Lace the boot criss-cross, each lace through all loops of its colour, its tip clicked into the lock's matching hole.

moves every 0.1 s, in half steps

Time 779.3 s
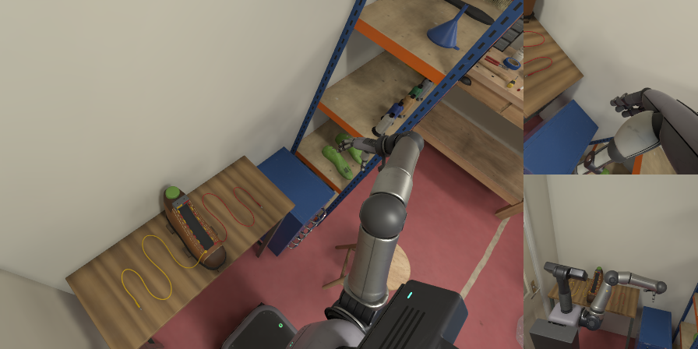C557 R604678381500600500428500569081t513490603i518589604m503590605r489590602e583623306

R499498498
R490498489
R479498478
R458498456
R435498433e443484435
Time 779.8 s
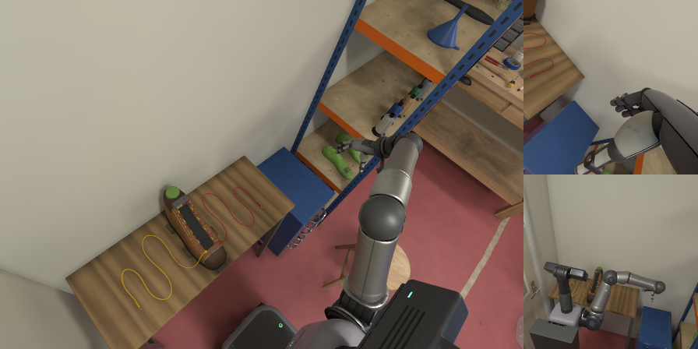C557 R601678379500600500428500569081t513490603i518589604m503590605r489590602e581622304

R418498414e429484417
R410498403e422490405
R416498411e431496409
R433500426e444502425
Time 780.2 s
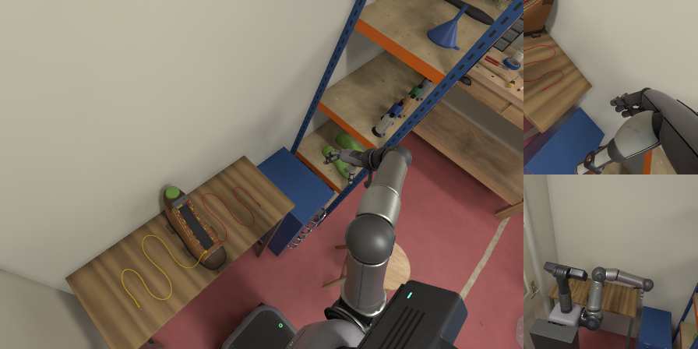C557 R589678366500600501428500569081t513490603i518589604m503590605r489590602e570620290

R453500450
R474500472
hold
hold
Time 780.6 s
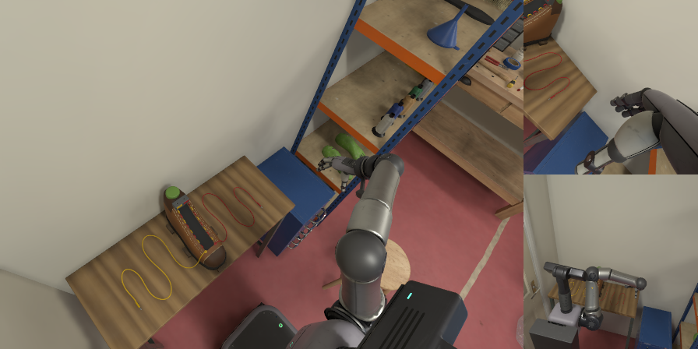C557 R583678360500600500428500569081t513490603i518589604m503590605r489590602e565621284

hold
hold
hold
R499498498
R497496497
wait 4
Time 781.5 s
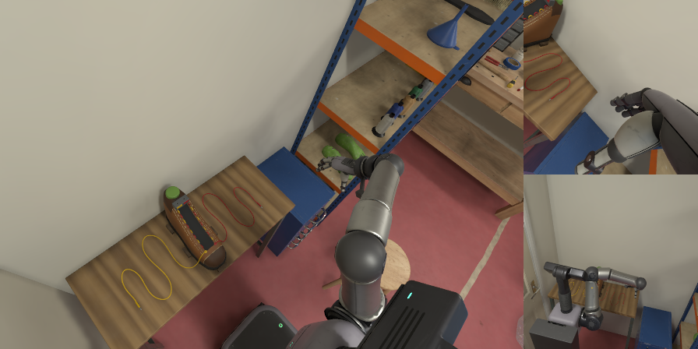C557 R583678360500600500428500569081t513490603i518589604m503590605r489590602e565621283

B501501500
B504510498
B509525496
B513539493
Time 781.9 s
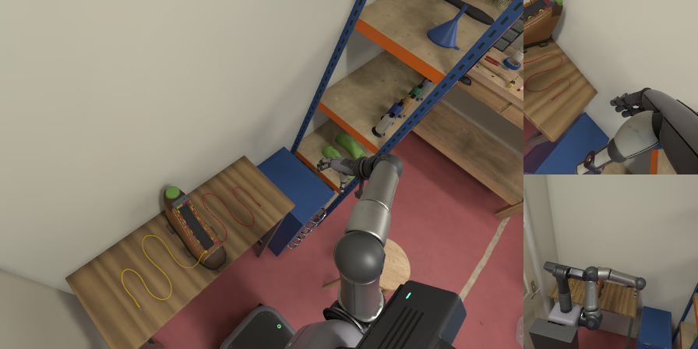C557 R581678359499600500428500570081t513490603i518589604m503590605r489590602e561621281

B516546492
B515544493
B512534495
B506517497
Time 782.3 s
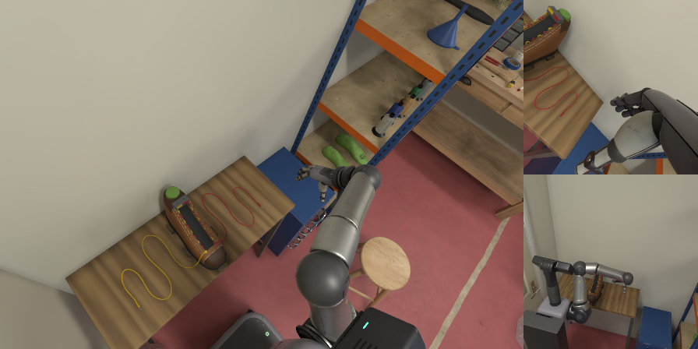C557 R564677349501600500430500571081t513490603i518589604m503590605r489590602e546621273

hold
hold
hold
hold
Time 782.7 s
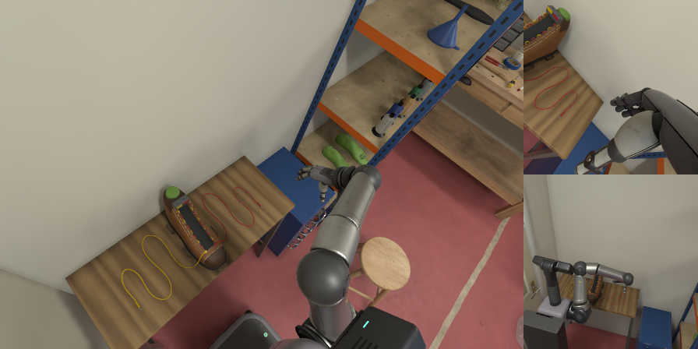C557 R566678350500600500430500571081t513490603i518589604m503590605r489590602e545621273

hold
hold
hold
hold
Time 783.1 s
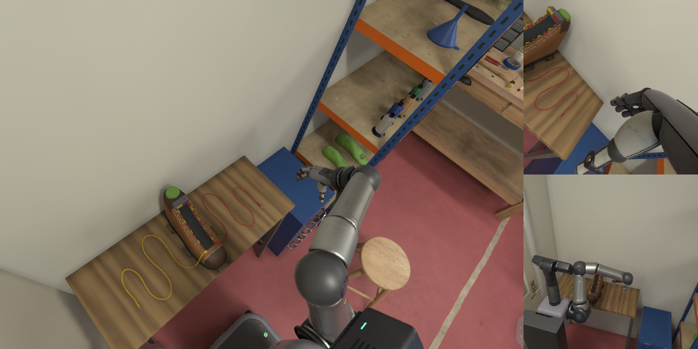C557 R565678349500600500430500571081t513490603i518589604m503590605r489590602e545621273

hold
hold
hold
Ri499500500m500489500r500496501
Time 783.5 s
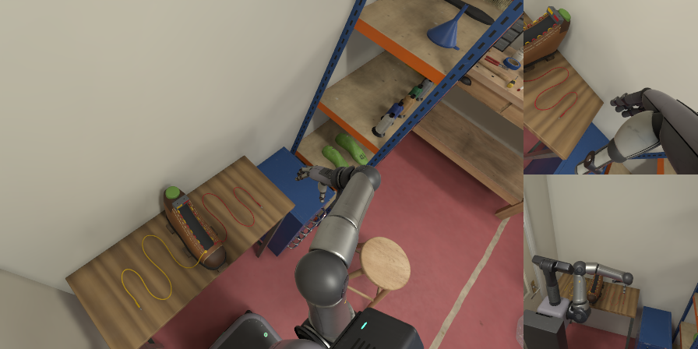C557 R565678349500600500430500571081t513490603i518589604m503590605r489590602e545621273

Ri497500500m500467492r500476499
Ri496500500m501452473r501449481
Ri496500500m502461461r502451459
Rm502480466r503472459
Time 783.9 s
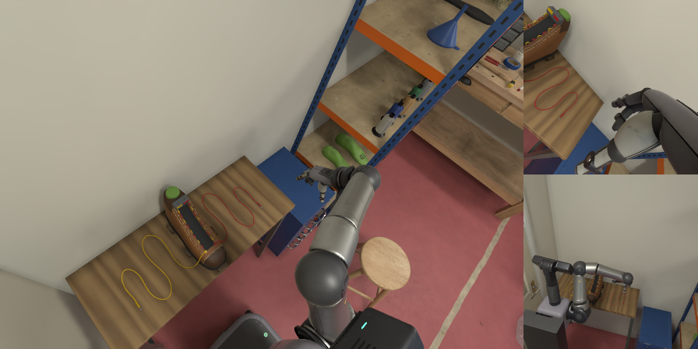C557 R565678349500600500430500571063t513490603i514589604m504542581r490541584e545621273

Rm501495482r502493472
hold
Rr500500495
R496504501500496500500t500506501i500493501
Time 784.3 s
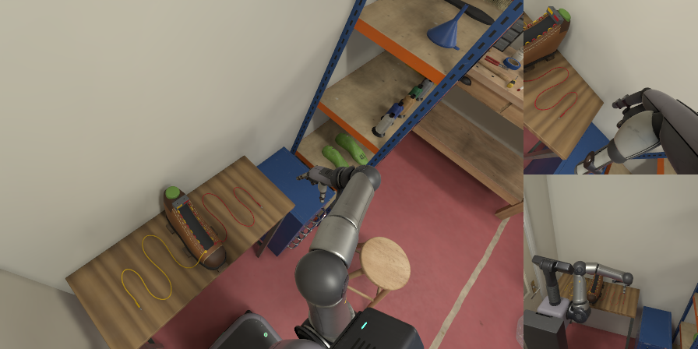C557 R565678349500600500430500571061t513489603i513588604m505537563r492534556e545621273

R488518505500484500500t500510499i500488496
R477542515500466500500t500512494i500488492
R464574528500440500500t500513488i500491488
R450604540500418500500t500511488i500492489e541516600
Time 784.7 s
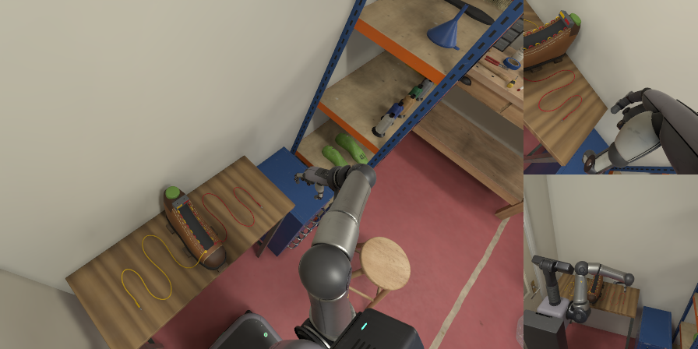C557 R563683351500600500421500561039t513504599i513573598m505537563r491534555e548621277

R437628549500398500500t501512492i501490494e544536628
R429642556500388500500t501511496i501490497e536560644
R425648556501382502500t501509498i501490499e528584648
R424650558501382502500t501510500i502488500e517610645
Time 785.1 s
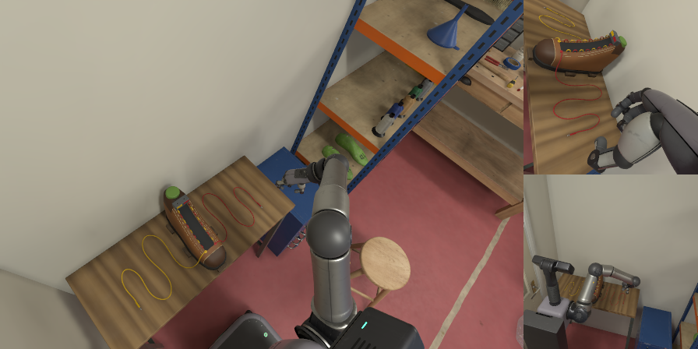C557 R553703359501600499400501509019t514517590i514561592m505537563r491534555e553628298

R427650557501380502500i501495500e504634638
R429652556501384502500t500505500i500495500e493656625
R432654552501390502500t500505500i500497500e487676608
R442656545501406502500t500499499i501494498m500500499e489684586
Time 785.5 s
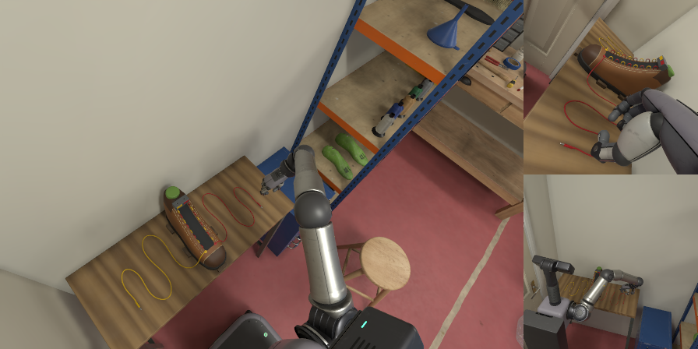C557 R542726368501600499414500449008t514525591i515553592m505537563r491534555e553649318

R459654530501432502500t500496500i500498500e496672563
R477642517501458502500t500501499i500498499e502646540
R490614506t501510496i502491496m500500499r500500498
R496580501t500504500i500501501m500500501r500499500
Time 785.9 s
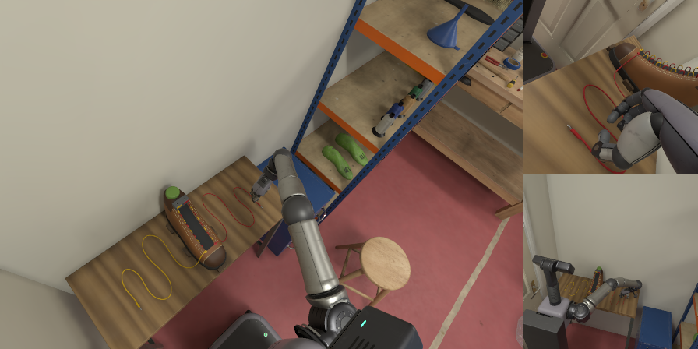C557 R536749373500600499433499426003t515527590i516549590m505537562r491534555e552673326

R498546499t500500501m500500501r500500501
Rr500500501
hold
hold
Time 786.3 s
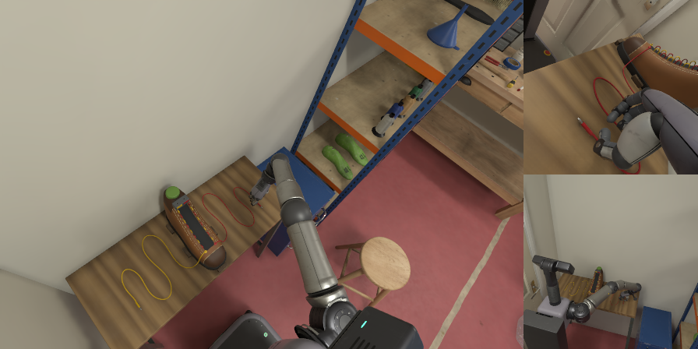C557 R536755373500600500434500425005t515527591i515551592m505537563r491534555e553678327

hold
R501480496
R501456496
R501416496
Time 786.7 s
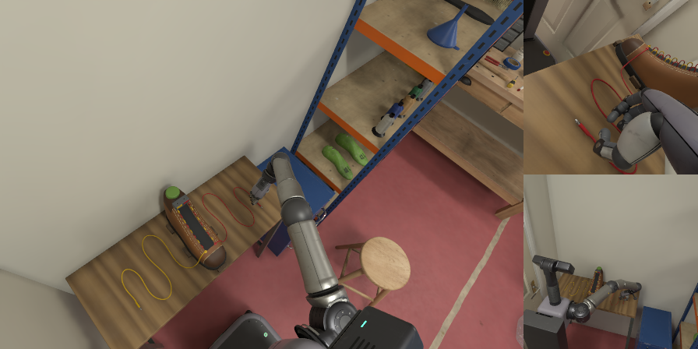C557 R536752373499600500434500425005t515527591i515552592m505537563r491534555e553677327

R504382493
R512352487e497394474
R520336479e500382461
R527328470e504380455
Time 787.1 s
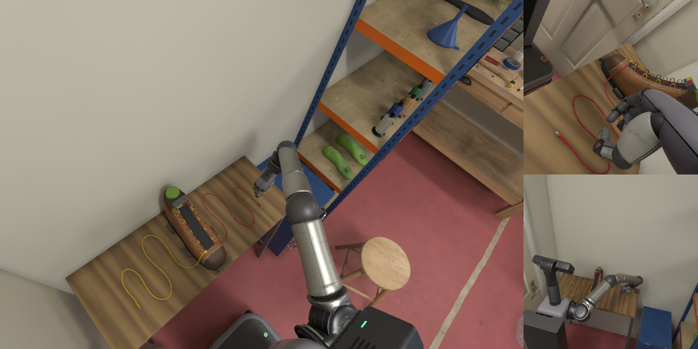C557 R538731371499600500434500425005t515527591i515552592m505537563r491534555e552662323

R532326465e512386449
R535332464e516398448
R532344465e528410451
R527372470e533428461
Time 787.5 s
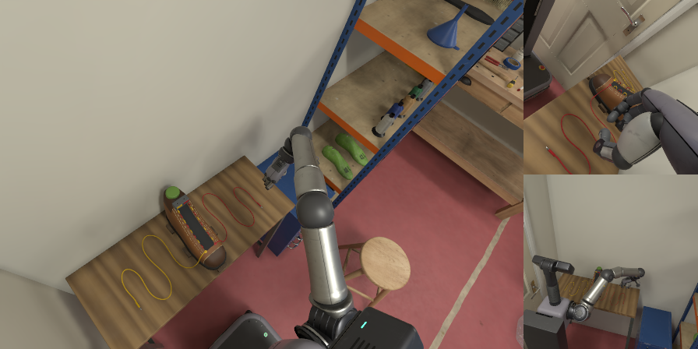C557 R543706367499600501433500425005t515527591i515552592m505537563r491534555e554645316

R520404479e531450471
R512442485
hold
R501488496
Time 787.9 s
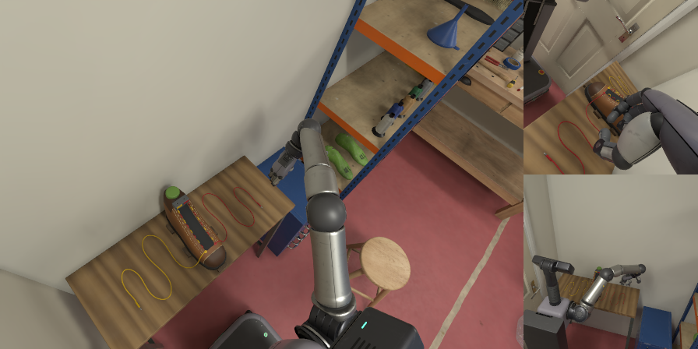C557 R545696364499600500434500425005t515527591i515552592m505537563r491534555e558639312

hold
hold
hold
R498516499
R495538503
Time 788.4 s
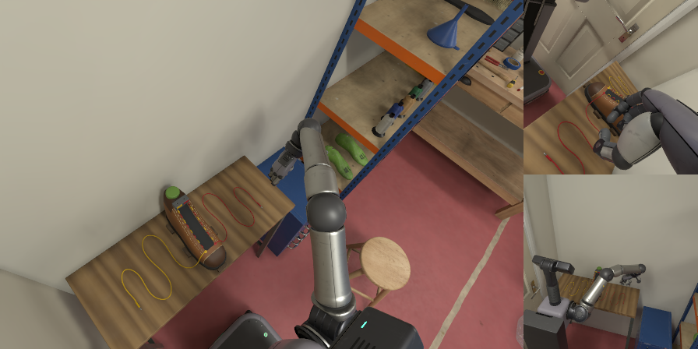C557 R545696365499600500434500425005t515527591i515552592m505537563r491534555e558639312

R489578510500502500500
R486612515500504500500
R482642520e483568541
R480658521501504498500e481586547
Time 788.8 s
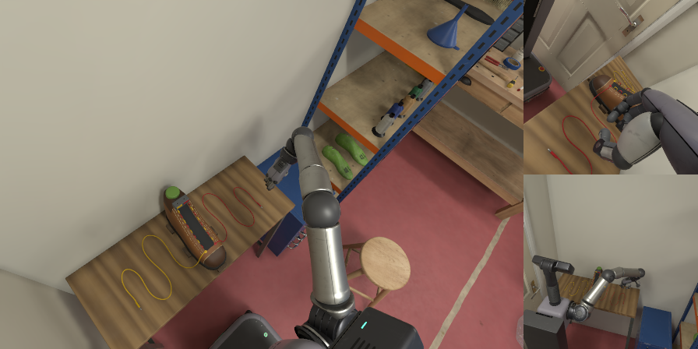C557 R543711367499600500433499426005t515527591i515552592m505537563r491534555e557645316

R479668523501504498500e483602549
R477672523e489614547
R480666521502504501500e494620544
R482654520502504501500e498622537
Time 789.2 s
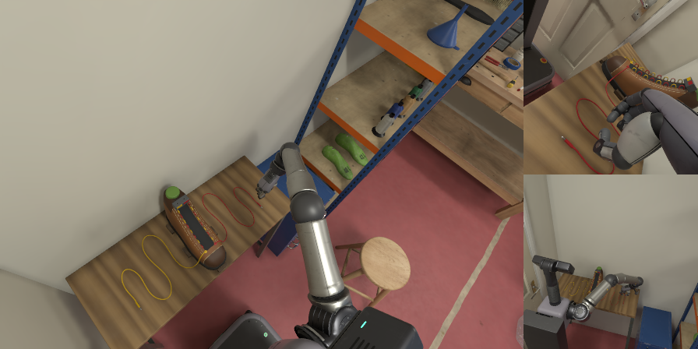C557 R540737371500600499431500427005t515527591i515552592m505537563r491534555e555661324

R485624517502504501500
R491592512
R495556505
hold
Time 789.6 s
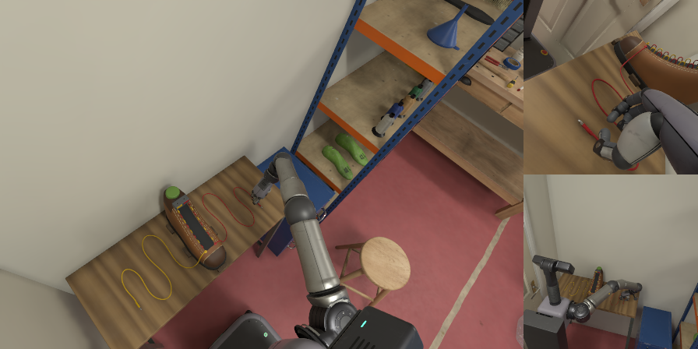C557 R538753373500600500430500428005t515527591i515552592m505537563r491534555e555676327

hold
hold
hold
R499506498
R498516499500502500500
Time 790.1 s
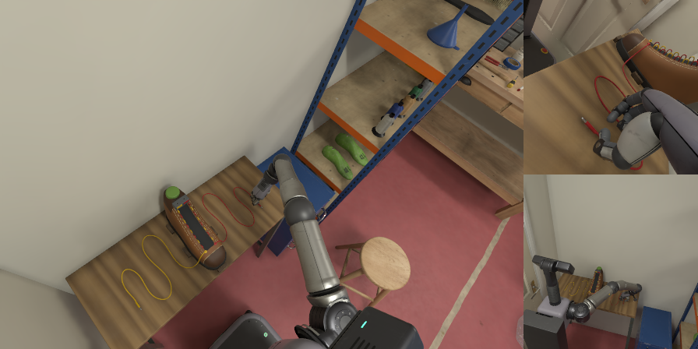C557 R538755373500600500430500428005t515527591i515552592m505537563r491534555e555677327

R496528499
R496536499
R497534497
R499528498
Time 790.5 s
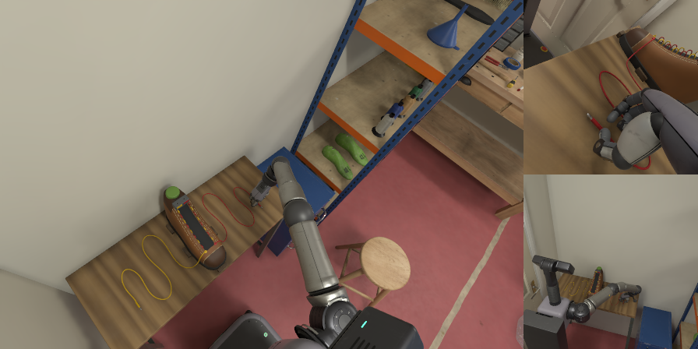C557 R537760373500600500430500429005t515527591i515552592m505537563r491534555e556681328

R501518498
hold
hold
hold
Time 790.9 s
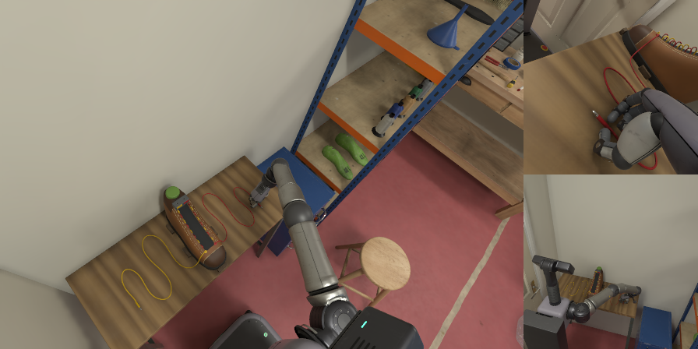C557 R537762374500600500430500429005t515527591i515552592m505537563r491534555e556684328

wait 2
Rt500505500i500496500
Rt500506500i500495500
Ri500495500
Rt500503500i501495500
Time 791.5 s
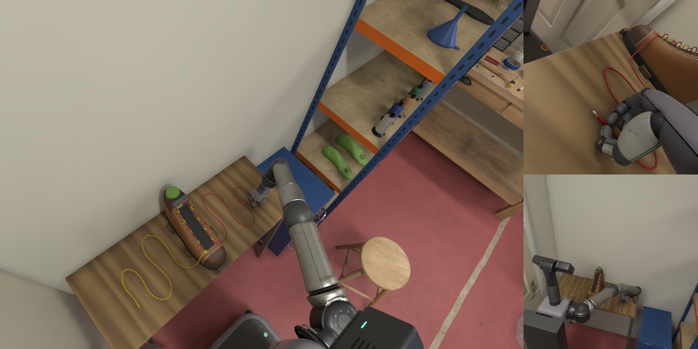C557 R537762374500600500430500429000t515532591i515547592m505537563r491534555e556684328

Rt500503500i501495500
Rt500499499i500499499
Rt501504498i501496498m500500498r500500498
Rt501505497i501495497m500500497
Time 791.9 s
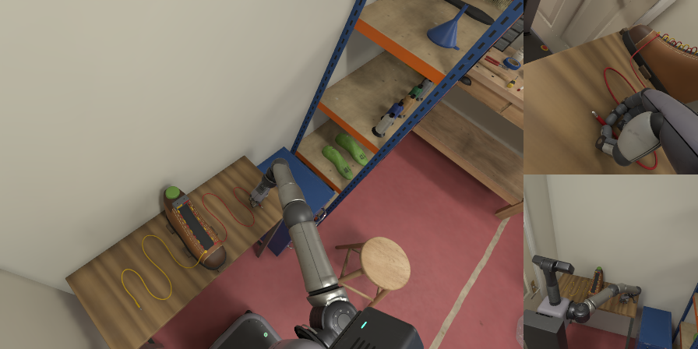C557 R537762373500600500430500429000t515532590i516545592m505537562r491534555e556684328

Rr500500497
Rt500504498m500500497
Rm500500497r500500498
Rr500500498
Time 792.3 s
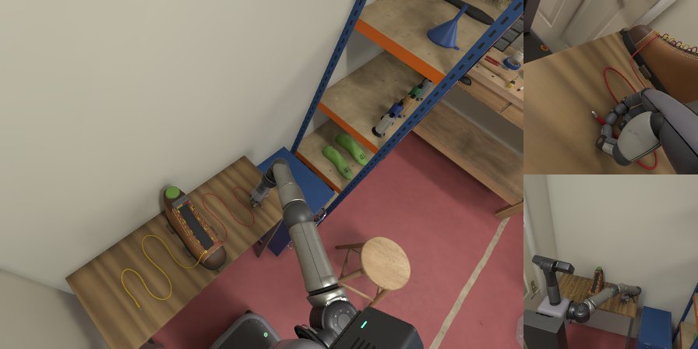C557 R537762374500600500430500429000t515532590i516545592m505537557r491534551e556684328

Rm500500497r500500498
hold
Rm500500498r500501498
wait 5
R501500496
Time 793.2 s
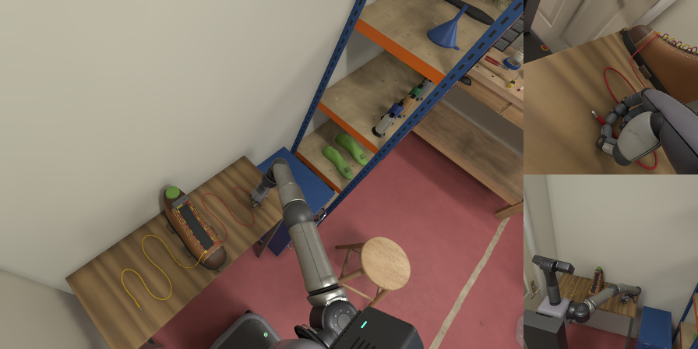C557 R537762374500600500430500429000t515532590i516545592m505537555r491535549e556684328

Re515494504
Re525494509
Re535492509
Re537496510
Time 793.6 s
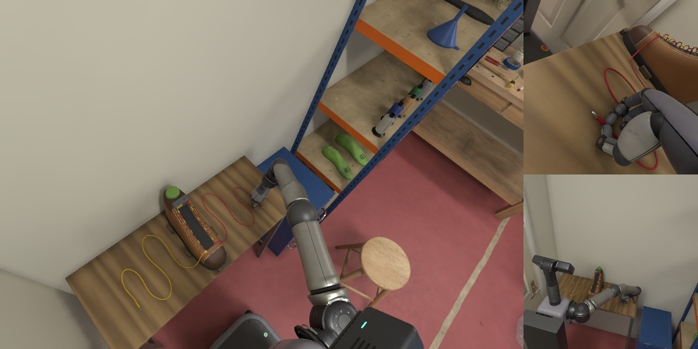C557 R537762373500600500430500429000t515532590i516545592m505537555r491535549e559683329

Re539498508
R501494498e537496508
R500478500e534484505
R498458499503504503500
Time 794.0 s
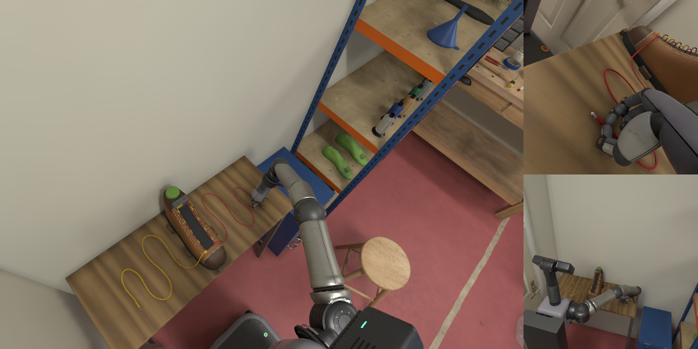C557 R538761373500600500430500429000t515532590i516545592m505537555r491535549e564682330

R490438499510520511500
R481430495518536519500
R472436490526554528500
R466444487531566531500
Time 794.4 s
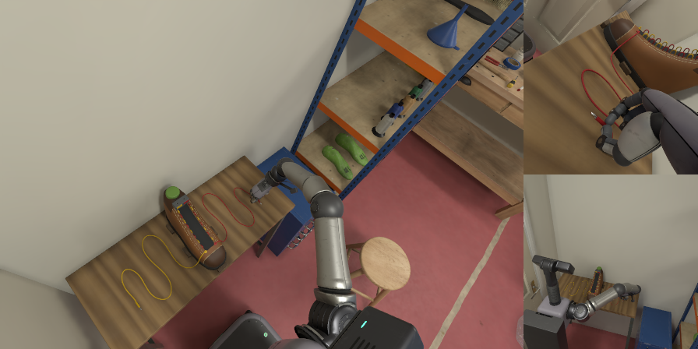C557 R535752374492599510418499443000t515532590i516545592m505537555r491535549e572668329

R460448479535574530500
R454444465536576522500
R446432440532572504500
R442418416526566486500
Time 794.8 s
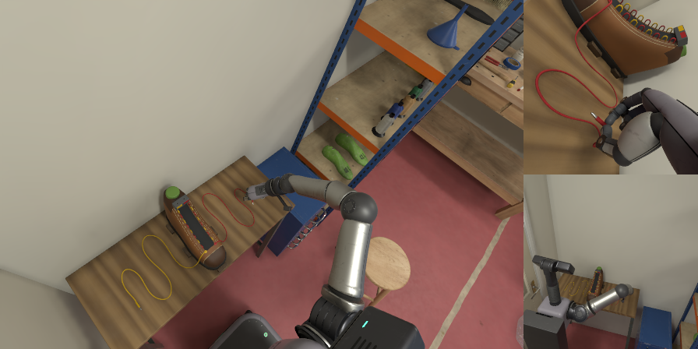C557 R527743370489594531402496478000t514532590i516545592m505537555r491535549e587653323

R442408400520558470500
R446406392515552460500
R453414396513548460500
R458424404511548466500
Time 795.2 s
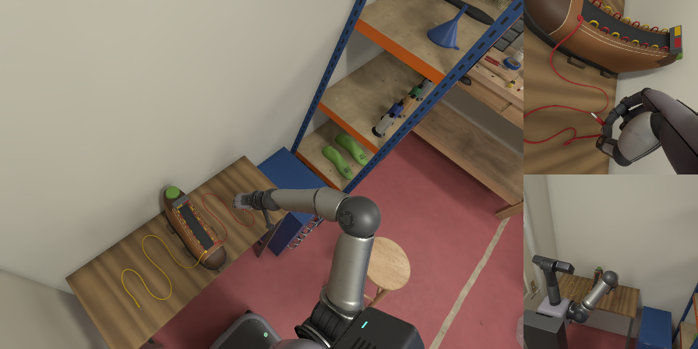C557 R519729354516591538401515506000t514532590i516545592m505537555r491535549e574631308

R455436407512552478500
R451446406516562494500
R448462409520570511500e415472369
R448476416524574527500e469486430
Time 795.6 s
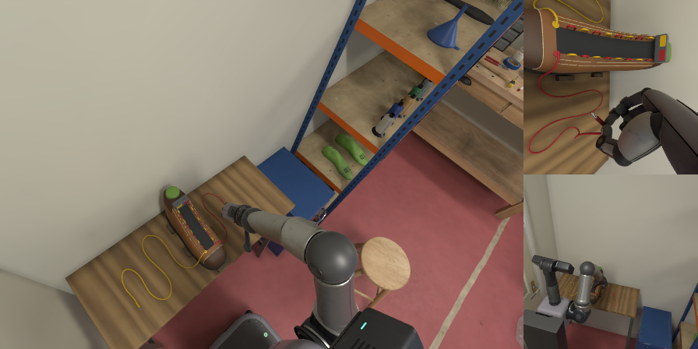C557 R512721340531587538409516538000t514532590i516545592m505537555r491535549e551621283

R452490425527574538500e495496480
R456498432527570545500
R457502437530568551500
R454506438531568554500
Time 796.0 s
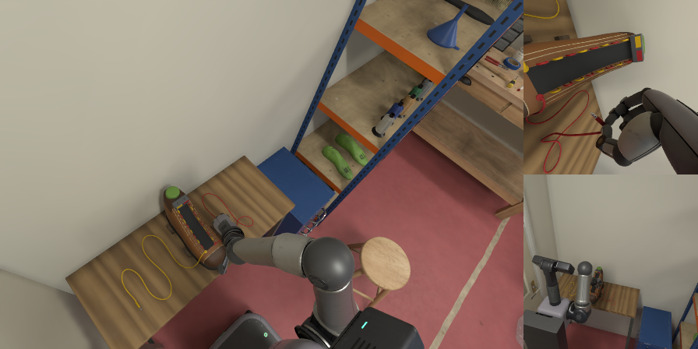C557 R505721330526588539429489570000t514532590i516545592m505537555r491535549e549621279

R455520444529560547500e429536502
R460536456521546537500e424548513
R468554471515528523500e428554522
R476564483507514512500e436556529
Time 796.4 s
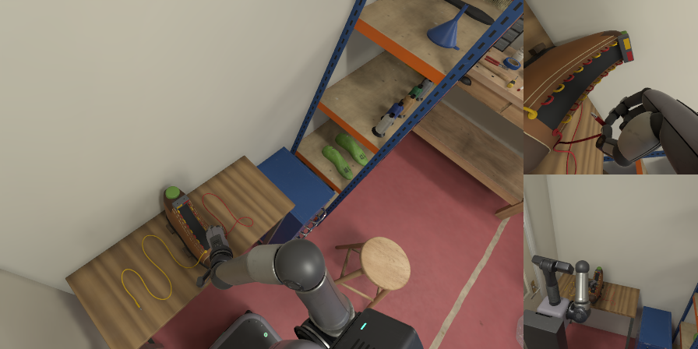C557 R499726324519588544452469582000t514532590i516545592m505537555r491535549e538627280

R480564489e448556540
R484560490e460552541
R488546493e471540532
hold
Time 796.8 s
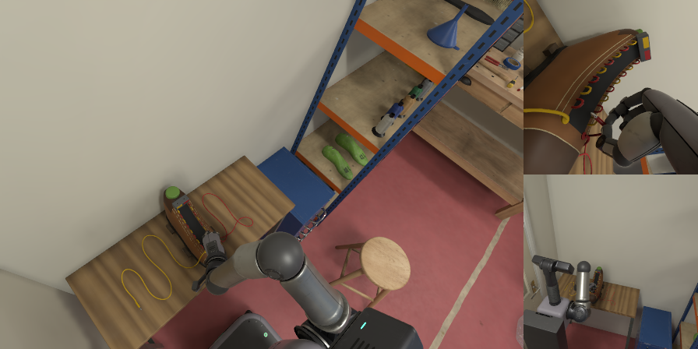C557 R497735323518588544453468583000t514532590i516545592m505537555r491535549e531635285

hold
R499504498
hold
hold
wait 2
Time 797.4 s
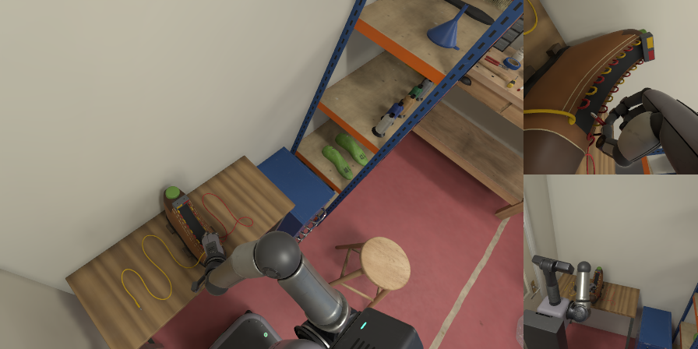C557 R496736323518588544453468582000t514532590i516545592m505537555r491535549e530636286

hold
hold
hold
hold
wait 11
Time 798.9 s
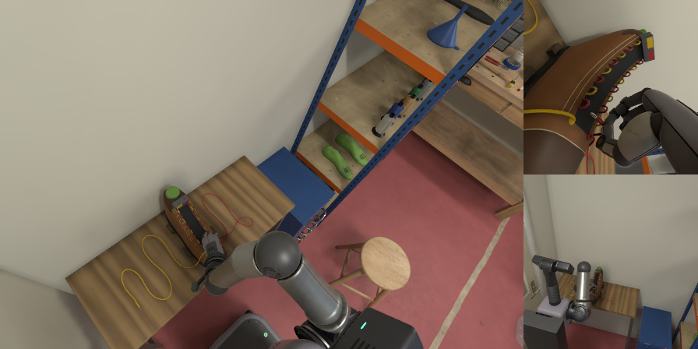C557 R496736323518588544453468582000t514532590i516545592m505537555r491535549e530636286

hold
hold
hold
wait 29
R496504499498500508500
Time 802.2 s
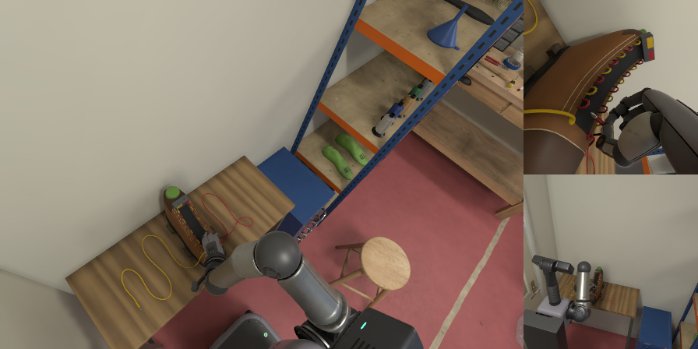C557 R496736323518588544453468582000t514532590i516545592m505537555r491535549e530636286

R492508500494500515500
R488512499490496522500
R486514498489490524500
R484514498487482525500
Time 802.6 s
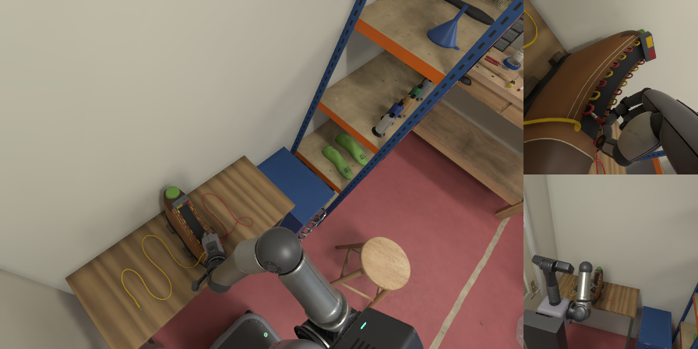C557 R494738323508591541455467583000t514532590i516545592m505537555r491535549e530637289

R484512498487476524500
R483510495486470521500
R483508493487464519500
R484506491488464515500
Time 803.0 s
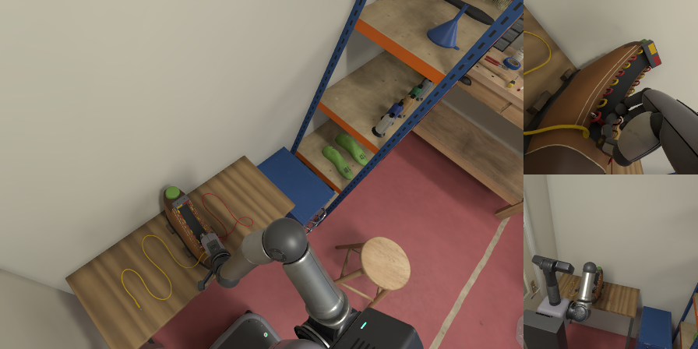C557 R491740322491594534446467577000t514532590i516545592m505537555r491535549e534637294

R486506492491468512500
R489504493494478509500
hold
hold
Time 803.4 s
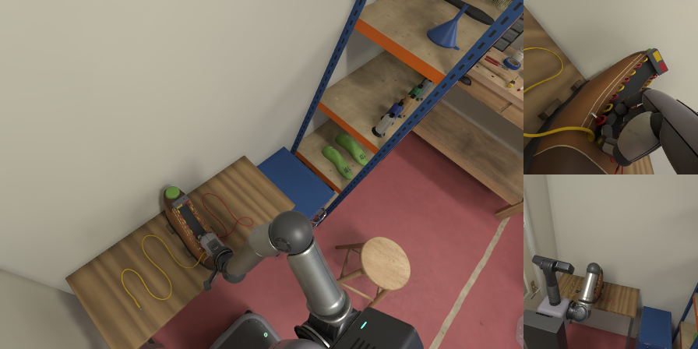C557 R489741321483594529438467572000t514532590i516545592m505537555r491535549e537638299

hold
hold
hold
hold
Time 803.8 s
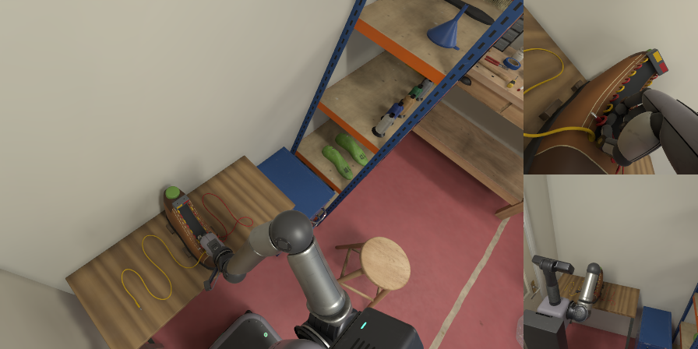C557 R489741321483594529438467571000t514532590i516545592m505537555r491535549e538638299

hold
R501498498m500501499r500501499
R501496498t501502499i500499499m500500501r500500501
Rt500498499i499504499m500500505r500499504
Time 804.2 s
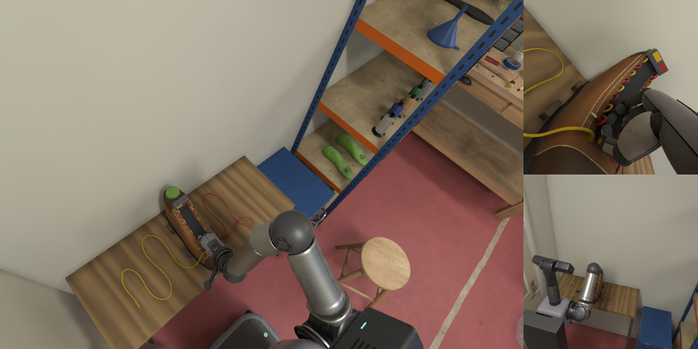C557 R489741321483594529438467571000t515532590i516546592m505537555r491535549e538638299

R501496498t500495500i499506500r500500505
Ri499506500m500500505r500500505
Rm500500502r500499504
Rm500500502
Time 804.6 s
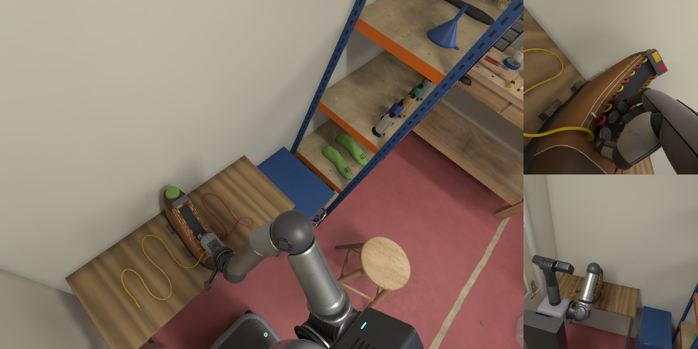C557 R489740321483594529438467571004t514527590i515552591m505537561r491534555e538638299

R501496498m500500502
R501492496
R503484495
R504480493
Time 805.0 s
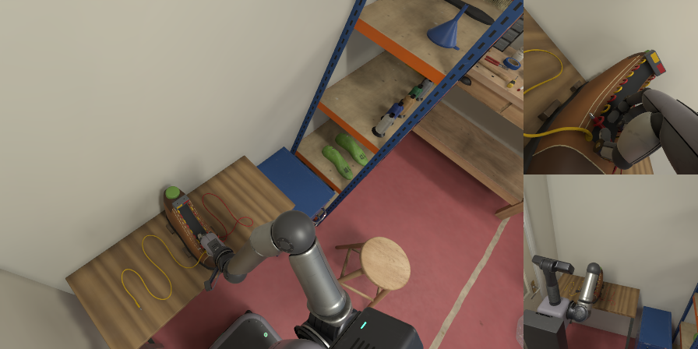C557 R490739321483594529438467571005t514527590i515552592m505537562r491533556e539637299

R504478493
R504484493
hold
hold
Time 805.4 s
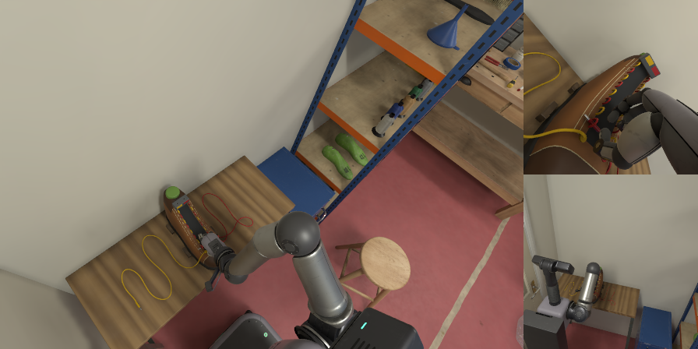C557 R490737320483594529438467571005t514527590i515552592m505537562r491533556e540635298

hold
R498498499
hold
R497498497502500499500
R490500491509500488500
R479502484518500478500
